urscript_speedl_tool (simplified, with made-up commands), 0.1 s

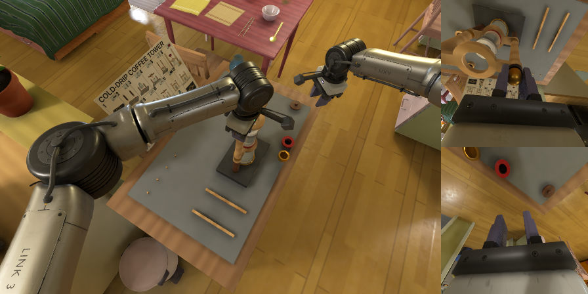R 334 581 479, 0 100 0, -26 0 96, 33. L 58 504 300, 0 100 0, -51 0 -86, 23. Base. Head -15 63. Camera 837, 0 89 45, 100 0 0

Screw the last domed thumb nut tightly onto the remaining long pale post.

right: speedl(in_tool([0.000, 0.000, 0.000, 0.00, 0.00, 0.00]), a=5)
right: rq_move(166)
left: speedl(in_tool([0.005, 0.001, 0.000, -0.02, -0.02, 1.95]), a=5)
left: rq_move(214)
set_base([0.000, 0.000, 0.00])
set_head([0.00, 0.00])
